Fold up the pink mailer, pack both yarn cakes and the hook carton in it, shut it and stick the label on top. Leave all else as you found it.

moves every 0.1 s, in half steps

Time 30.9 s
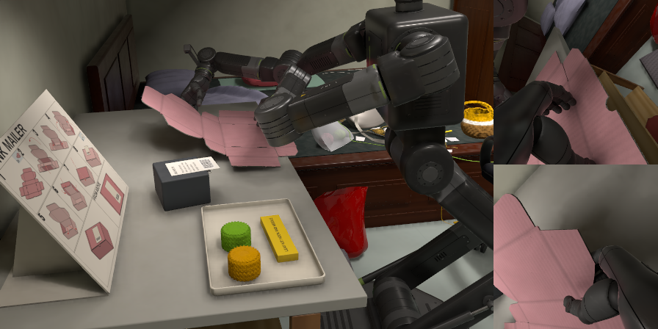C524 R456616637528528408422562495024t515534624i521574625m504570625r488565622l473568609e534591652 L515632616465594497515503401084t512504624i519405625m504404625r488403622l472403606e517591516

R499496496505494505500t500502500r500494500l500495500
R501498496503494505500t500502500r500499500l500495500
R501498498503492505500r500500499l500495500
R500498498503492503500t500502500l500495500
R499496496503494503500t500502500l500495500
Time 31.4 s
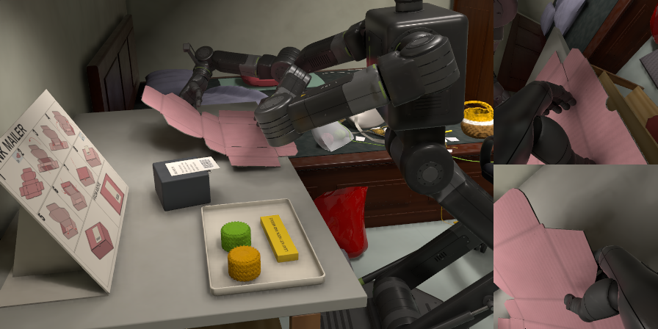C524 R456616636532532411420559492021t515536624i521574625m504570625r488563621l473560609e532589651 L515632616465594497515503401084t512504624i519405625m504404625r488403622l472403606e517591516

R501498496503494505500t500502500l500495500
R501498498505494505500t499502500l500495500
Rt499502500l500495500
Rt500502500l500497500
Rt500503500
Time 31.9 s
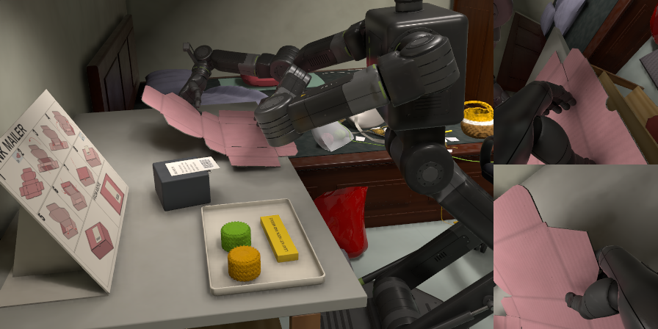C524 R456616636534534413419558491018t515539624i521574625m504570625r488563621l473553609e531588651 L515632616465594497515503401084t512504624i519405625m504404625r488403622l472403606e517591516

hold
Rt500503500
Rt500499500r500504500l499505500
R501498498t501509496i500494499m500497499l500516500
Rt503521490i500487498m500493498
Rt504531483i500482496m500490497r500498499
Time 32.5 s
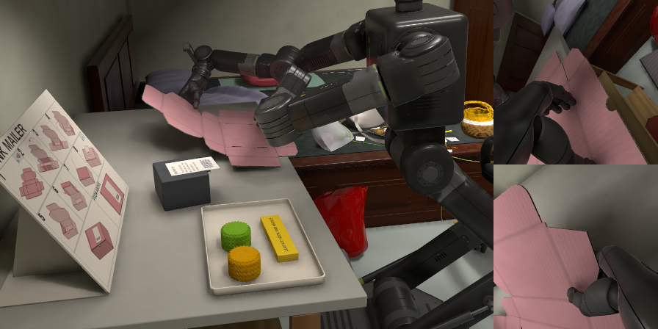C524 R456616636534534413419558491009t516546622i521572625m504569625r488567621l472563610e531588651 L515632616465594497515503401084t512504624i519405625m504404625r488403622l472403606e517591516

Rt503522487i499485496r500496499
Rt502519488i499484495m500494498l500499500
R502496500r500497500
R513492503503496505500
R526486506507494511500i500484495
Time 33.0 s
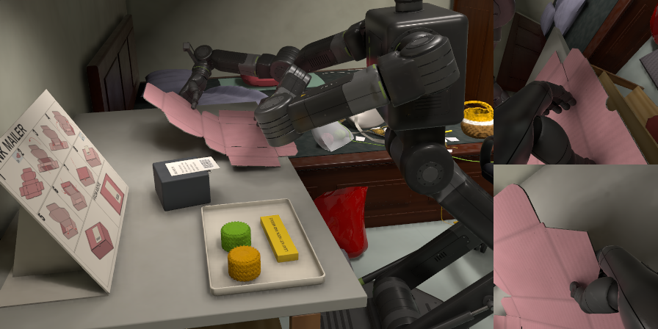C524 R456616636534535413419558491000t517555619i520568624m504564624r488562621l473568609e532589651 L515632616465594497515503401084t512504624i519405625m504404625r488403622l472403606e517590516

R537482508511492510500r500501500
R543482506509494504500
R544486504507494511500t502518489m500492497r500497499
R546492503504496524500r501494498
R548496503502496533500
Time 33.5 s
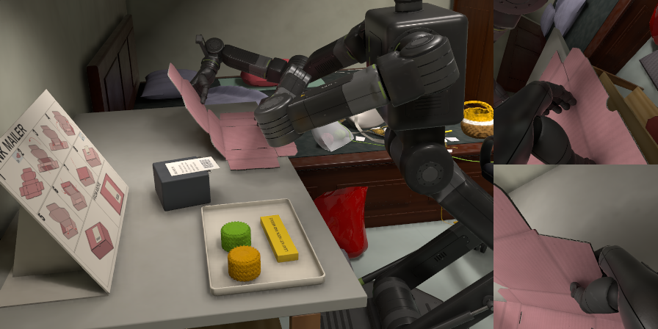C524 R465612638533545417412547491000t516554619i521567624m504567624r487567622l473568609e543598657 L515632616465594498514503401084t512504624i519405625m504404625r488403622l472403606e517591516

R548496503501498537500i499486496m501490497
R550500502500498535500
R550502502500496535500
R550504502502496534500
R548506501502496534500
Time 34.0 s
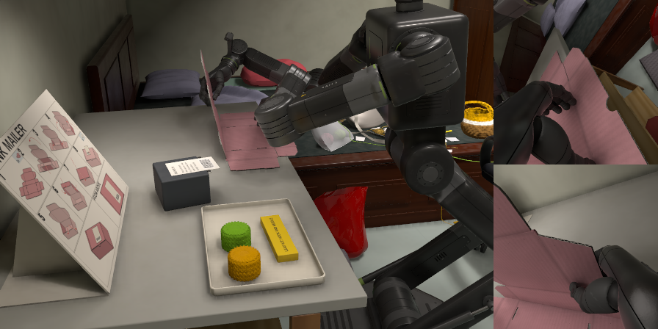C524 R475610639517554417402515490000t517554619i521567624m505567625r488567622l473568609e559610660 L515632616465594498514503401084t512503624i519404625m504404625r488403622l472403606e517591516

R546512501502498533500
R542516502501498531500
R539520501501500531500
R539524501501500531500
R539524501501500529500
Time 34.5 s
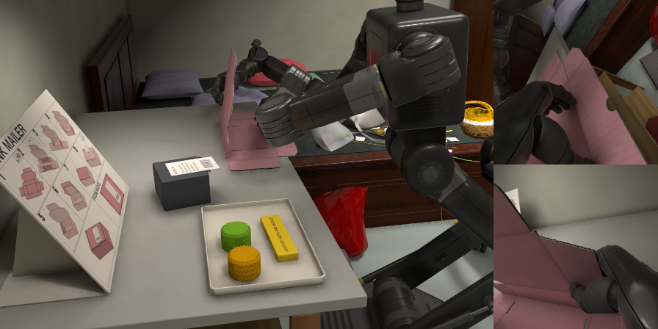C524 R484611640499556417402484490000t517554619i521567624m505567625r488567622l473568609e573620657 L515632616465593498514503401084t512503624i519404625m504404625r488403622l472403606e517591516

R537526501501500529500
R537532501501500531500
R537538501500500535500
R537542501501500537500t502519489i500488497m499489496r500492497
R535546500500502535500
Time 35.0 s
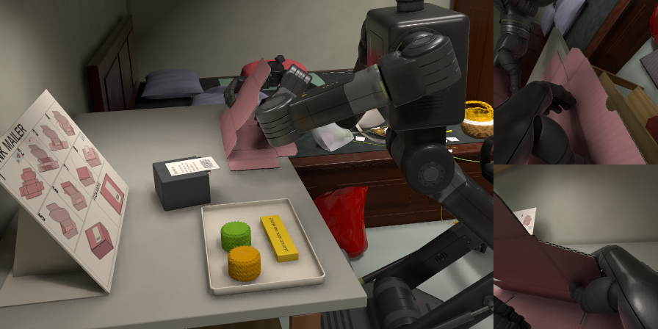C524 R493616641481553417412454491000t517553620i521566624m505567625r487567622l473568609e584629648 L515632615464593498514503401084t512503624i519404625m504404625r488403622l472403606e517591516

R527544500501502522500
R518540498
R507532496t501519488i499487496m501488495r501494498l500499500
R501522496
R480494493502498481500t502520487i498483495m500489496r501498500
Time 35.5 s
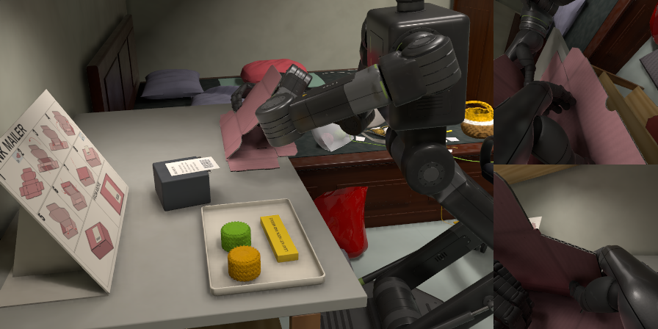C524 R497621642474550417418443492000t518556619i522569624m505569625r487563620l473567609e588632643 L515632615464593497514503401084t511503624i519404625m504404625r488403622l472403606e517591516

R456466490500496467500
R440458490499496461500i499485496m499489497r501498500
R438466488499496461500
R439474488499498463500
R444476489500498465500
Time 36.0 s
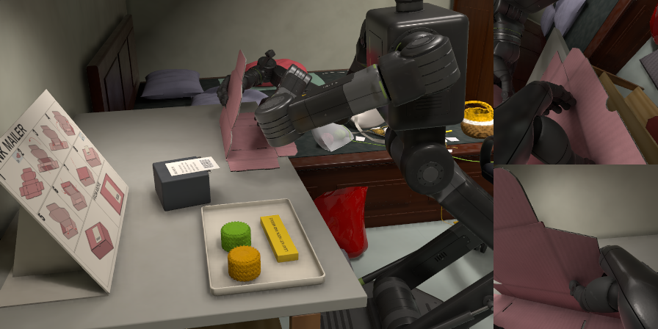C524 R485613640491554416406468490000t519556619i521568625m504567625r487562620l473567609e576624653 L515632616465593498514503401084t512504624i519405625m504404625r488403622l472403606e517591516

R463484490500498475500
R484492494t501519487i499483495m501491497
hold
hold
Rt500516490i499487496m500493498r500499500
Rt500506497i500495499m500497499
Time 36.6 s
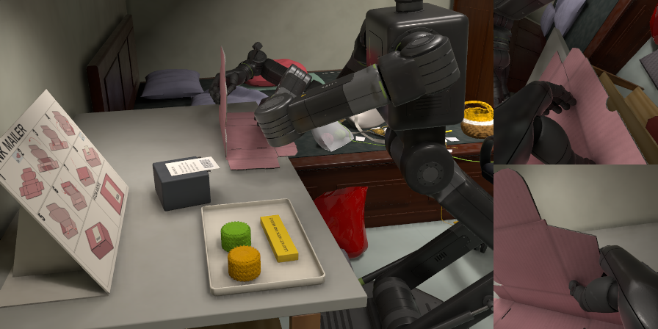C524 R481610640497555416403478489000t519556619i521568625m504566625r487562620l473567609e571620656 L515632616465593498514503401084t512504624i519405625m504404625r488403622l472403606e517591516

Rt500499500i500501500m500501500r500501500
Rt500499500i500501500m500501500l500502500
Rt500498500i500502500m500502500r500502500l500503500
Rt500498500i500502500m500502500r500503500l500503500
Rt499492501i500505500m500505500r500506500l500505500
Rt498476504i500511500m500509500r501512501l500508500
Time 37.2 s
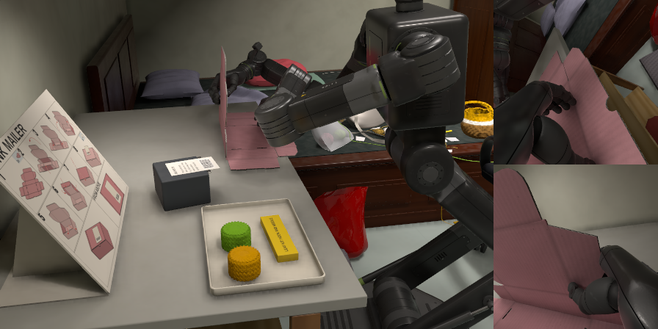C524 R481611639497554416403478489005t518551619i521573625m504570625r487566620l473571609e571620656 L515632616465594498514503401084t512503624i519404625m504404625r488403622l472403606e517591516

Rt497474504i500512500m500507500r500509501l500506500
Rt498479503i500510500m500502500r500504501l500502500
Rt499489501i500506500m500498500r500499500
Rt499494501m500496500
Ri500501500
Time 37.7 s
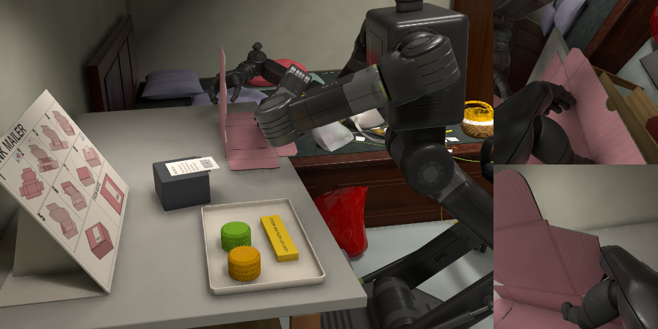C524 R481611639497554416403478489042t515523624i521587625m504574625r487574621l473576609e571620656 L515632616465594498514503401084t512503624i519404625m504404625r488403622l472403606e517591516

Ri500499500l499499500
Rt500499500i500498500
Ri500497500
R499496502t500497500i500490500m500503500r500502500l500503500
R495486524i500489500
R492474553i500491500
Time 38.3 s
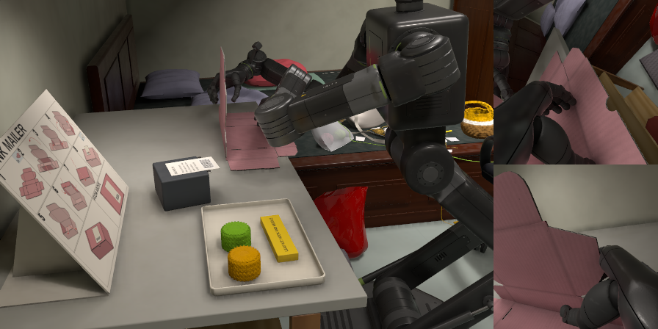C524 R481610641497554416403478489042t515519624i521577625m504575625r487575621l472577610e570619656 L515632616465594498514503401084t512503624i519404625m504404625r488403622l472403606e517591516

R490466572i500497500r500501500
R491464576 L497512495t503496501i502504501m500503500r500508500l501507503
R491466574 L497490495t503484502i502510501m500507500
R492466570 L497464495t504469501i501518501m500510500
R495476547 L497460497t504459495i500524499m500512499e489472507
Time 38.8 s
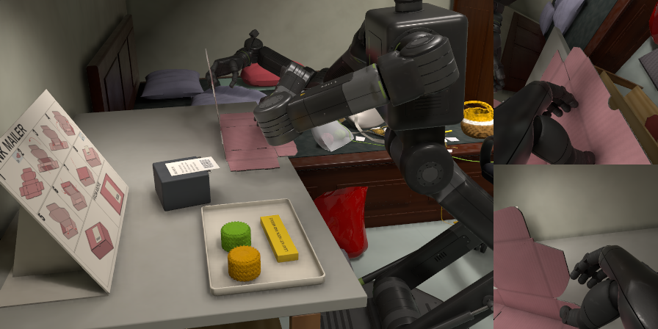C524 R478602659497554416403478489041t515519624i521574625m504576625r487576621l472578610e564608665 L515630615465594496515502401060t515488625i521414626m504411625r488411622l473409609e517589516

Ri500501500 L501474498t503470493i500518498m500511499
R502496500 Lt499520500i501490500m500497501
Lm500493501
hold
Lt500510500
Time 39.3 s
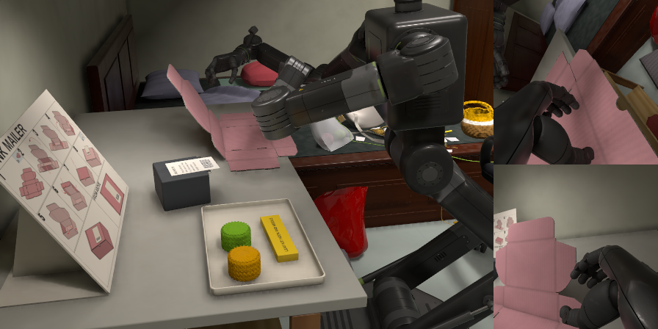C524 R478601662497554416403478489042t515519624i521575625m504576625r487576621l472578610e563606666 L515627615465594496515501401063t515491625i521413626m504413625r488411622l473410609e516587516

hold
hold
R503496495
hold
R503498497
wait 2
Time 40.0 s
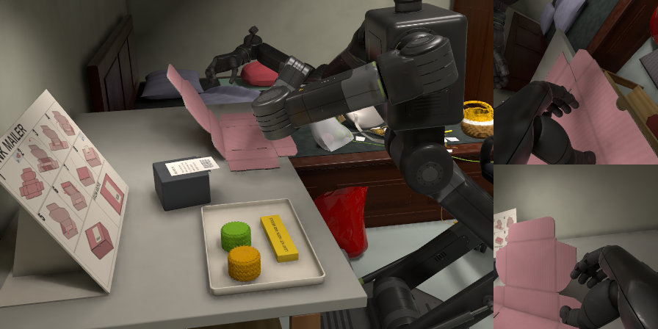C524 R478601662497554416403478489042t515519624i521575625m504576625r487576621l472578610e563607666 L515627615465594496515501401067t515494625i521412626m504412625r488411622l473410609e516587516

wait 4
L503496497
hold
hold
hold
R501494498 L501496498
R503482497500502502500e501488498 L501486498e511504502
R503466497e501472496 L501468498e521500503
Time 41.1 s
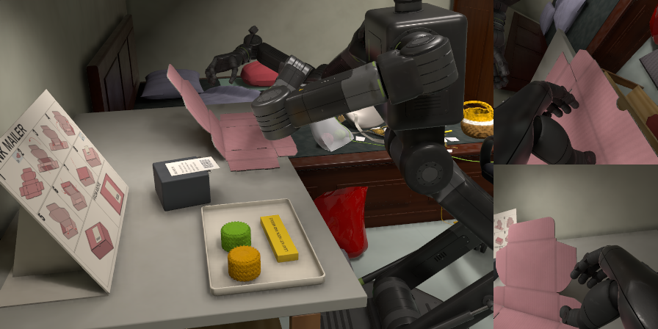C524 R478600662497554416403478489042t515519624i521575625m504576625r487576621l472578610e563606666 L515626615465594496515501401067t515494625i521412626m504412625r488411622l473410609e516587516

R503450497e499452496 L501452498e528490504
R503442497e498444499 L503442497e526478504
R501440498e496440499 L501440498e524472507
R501448498e497444497 L502450500e522470505
R501452498e497446497 L502454500e522468505
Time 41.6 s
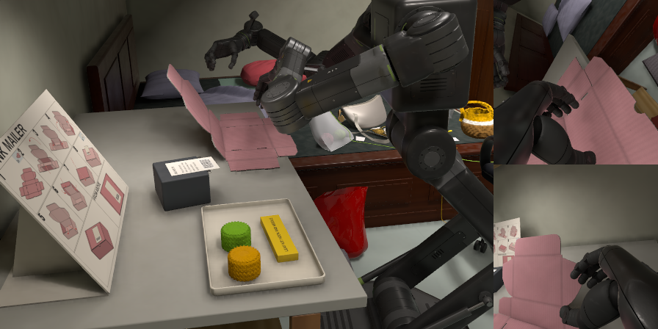C524 R478588662496554416403477490042t515519624i521575625m504576625r487576621l472578610e563593665 L515614615465594496515501401067t515494625i521412626m504412625r488411622l473410609e522582516

R501454498e499446496 L501454498e519468504
R501454498e499446496 L501454498e519468504
R501454498e497448497 L501454498e520470506
R501458498e497450497 L501458498e522474507
R501472498e499458494 L501472498e524484505
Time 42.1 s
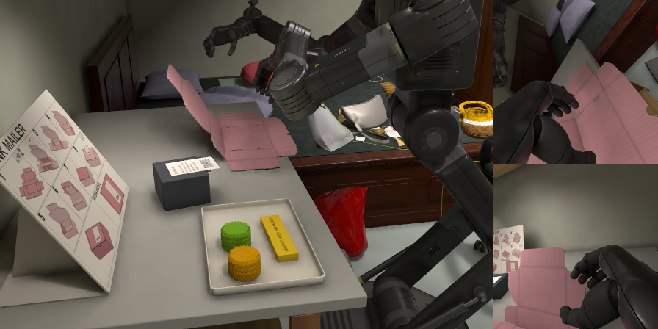C524 R478576662496554416403477490042t515519624i521575625m504576625r487576621l472578610e562581663 L515602615465594496515501401067t515494625i521412626m504412625r488411622l473410609e527574517

Le520500506
hold
hold
R502494500500500500500
hold
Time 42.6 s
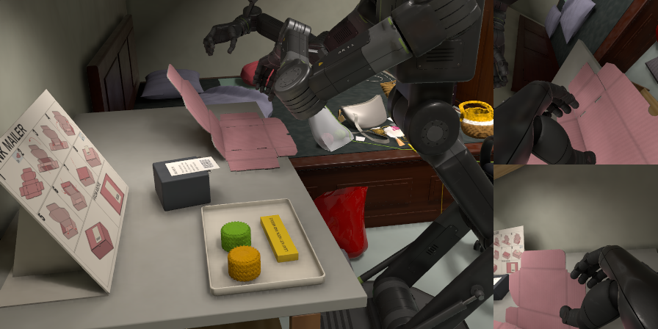C524 R478575662496554416403477490042t515519624i521575625m504576625r487576621l472578610e563578663 L515601615465594496515501401067t515494625i521412626m504412625r488411622l473410609e529575517

hold
R516506498512496497500 L487516489501500494500e490492486
R535518500526490496500 L467542475502500483500e479484464
R548528501536486496500 L452562462503500477500e474476451
R549532499540484495500 L447566459504502474500e474472453
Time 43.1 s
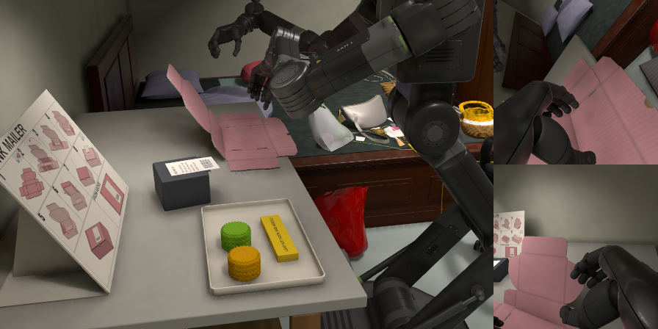C524 R484579662502566425403482482042t515519624i521575625m504576625r487576621l472578609e566578665 L509608611474596497515501401067t515494625i521412626m504412625r488411622l473410609e526572511

R549532501540484495500 L447566459504502474500e479470462
R551532500540484495500 L448566461504500472500e485478473
R554532502540486497500 L446566462504500472500e496498484
R553534500540486495500 L448568463504500474500e507514496
R551534500540484495500 L462558470504500483500
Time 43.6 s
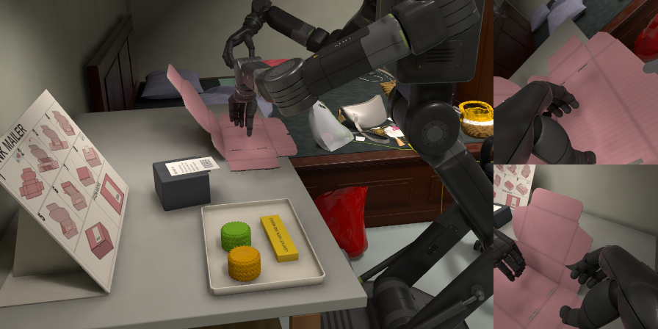C524 R496589664513587452406495466042t515519624i521575625m504576625r487576621l472578610e576579670 L497626602496600499514500401067t515494625i521412626m504412625r488411622l473410609e523569505

R551532498540484495500 L484542483502500491500
R551534498538484495500 L499532496
R551534498538486495500 L504528499
R550536492533486500500 L503522497
R547538483522484507500 L503522495i500499500
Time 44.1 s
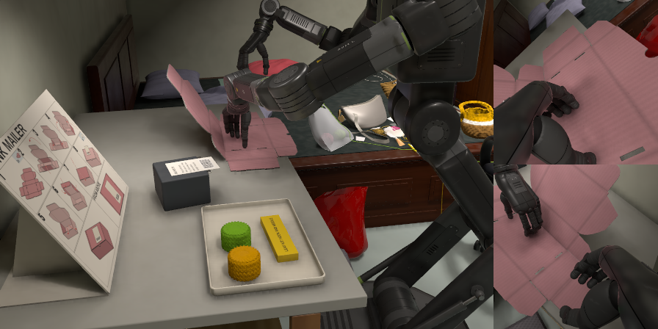C524 R509598665521597484411512455042t515519624i521575625m504576625r487576621l472578609e588579673 L494632601500600501514501401067t515496624i521413626m504414625r488411622l473410609e525572506

R544540467506482517500 Lm500497501
R541540455492482527500 Lt500498500
R541542447485482532500 Li500498500
R543542447484482535500 Lm501496501
R543542447484480535500 Lt500497501
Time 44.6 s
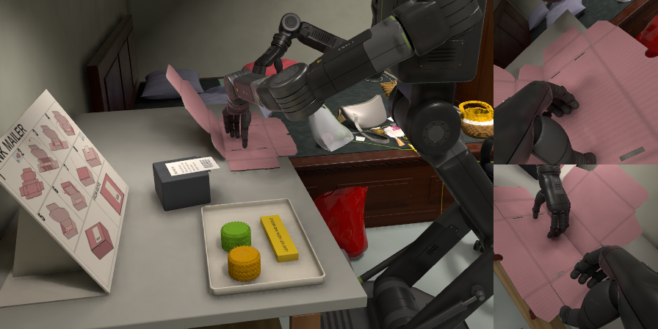C524 R519609654501599483419491442042t515519624i521575625m504576625r487576621l472578609e606591663 L494632601500600501514501401068t515496624i521413625m504414625r488411622l473410609e525572506

R539542448483482533500 Lm501495501
R539542448483482533500e558546424 Li500498500
R539542448483480533500 Lt500497500
R539544448483480533500 Lm500495501
R537544448483480533500
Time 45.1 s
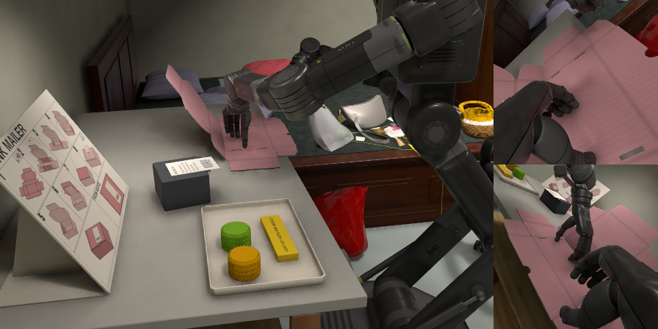C524 R529619641477592468436460434042t515519624i521575625m504576625r487576621l472578609e620601645 L494632601500600500514501401068t515495624i521412625m504413625r488411622l473410609e525572506

R526532461488486526500 Lt500497500m500495501
R510514481
hold
Lm500495501
Li499499499
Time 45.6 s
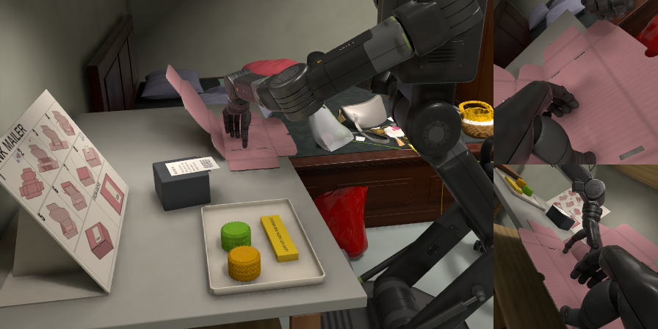C524 R532623635468587461446450433042t515519624i521575625m504576625r487576621l472578609e624603638 L494632601500600501514501401068t515495624i521412625m504412625r488411622l473410609e525572506

R498500499
Lm500494502
R496502499 Lt500496501i500500501
Li501501501
hold
Lm500493501
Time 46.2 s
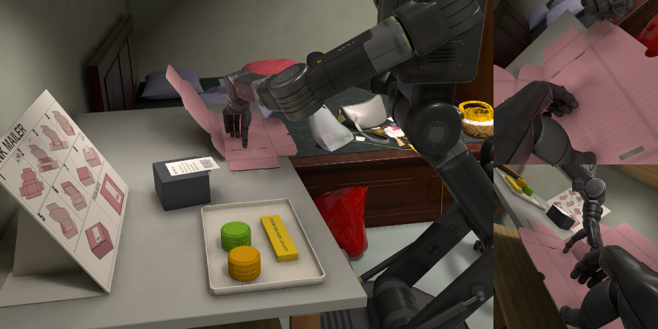C524 R532623635468587461446450433042t515519624i521575625m504576625r487576621l472578609e624603638 L494632601500600501514501401068t515495625i521412626m504413625r488411622l473410609e525572506

hold
hold
R493522496
R488546495 Lt501496500
R486560493 Lm500492502
R484556494
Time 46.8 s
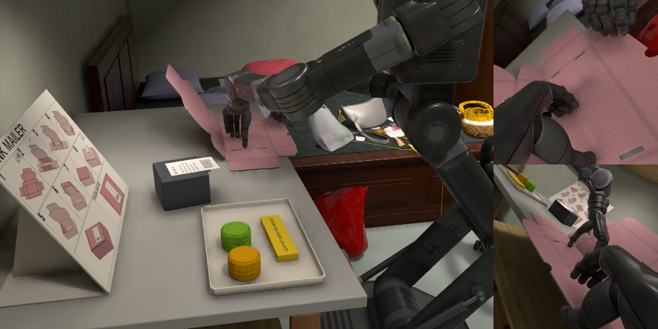C524 R530632635469587461445450433042t515519624i521575625m504576625r487576621l472578609e622604637 L494632601499600501514501401068t515495624i521412626m504413625r488411622l473410609e525572506

R477536491
R471514490 Lm500492501
R467502491
R465492492
R471464492501506498500
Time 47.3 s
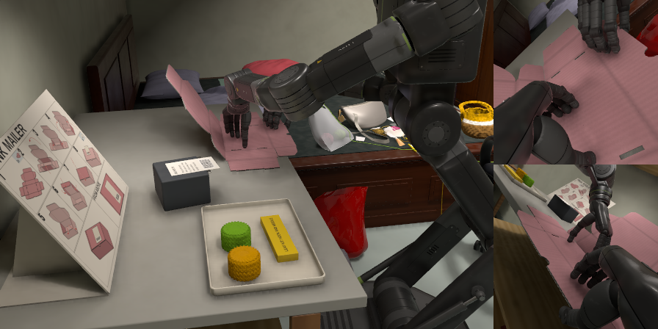C524 R523634633469587461445450433044t516516624i521575625m504576625r487576621l472578609e617606636 L494632601499600501514501401067t515494624i521412626m504412625r488411622l473410609e525572506

R474434496505512495500 Lt500496500
R474432494510514491500t498504500 Lm500492501
R471452492514514489500t498506499e486496511
R470466493517514486500t498508499e480498511
R470472493517514484500t498509499
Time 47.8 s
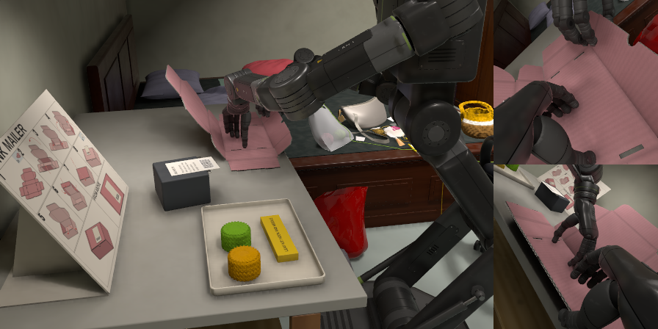C524 R518623632473593474433463435046t515515624i521575625m504576625r487576621l472578609e615605639 L494632601499600501514501401067t515494624i521411626m504412625r488411622l473410609e525572506

R466476494515516484500
R461482493513516485500t499508500
R457484494513516487500t500509499 Li500501500
R455488492513516485500t500509499
R455496492515516478500t500510499 Lm501493502
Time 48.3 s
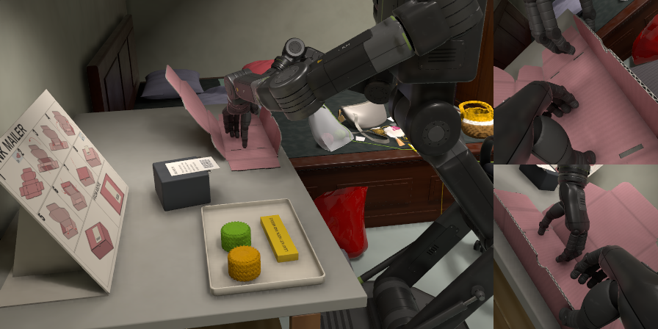C524 R510620632482597486422477441044t515516624i521575625m504576625r487576621l472578609e606605642 L494632601499600501514501401068t515494624i521412625m504411625r488411622l473410609e525572506

R453504493520516473500 Lt499497501
R451510493522514470500t500510499
R451514493521514468500
R453520493519514469500 Lt499498500
R457528494517512469500
